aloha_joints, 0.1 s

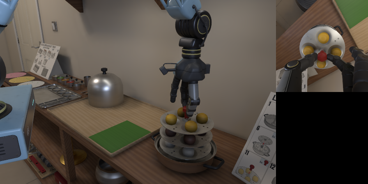R joints 17 30 20 111 -16 42 -61, 672 -16 1023, 0 -1 -100, 30 96 -1, 25, tips 0 -25 175, 30 95 176, 0 24 177, -30 95 176. Torso joints 566. Camera 260 -597 1328, 34 88 -34, 93 -37 -1
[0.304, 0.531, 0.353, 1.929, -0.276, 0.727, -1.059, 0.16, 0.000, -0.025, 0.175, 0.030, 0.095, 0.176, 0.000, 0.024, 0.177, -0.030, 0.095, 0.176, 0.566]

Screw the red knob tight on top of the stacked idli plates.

[0.211, 0.518, 0.238, 1.927, -0.186, 0.718, -0.678, 0.07, 0.000, -0.012, 0.171, 0.030, 0.096, 0.176, 0.000, 0.004, 0.171, -0.030, 0.095, 0.176, 0.566]
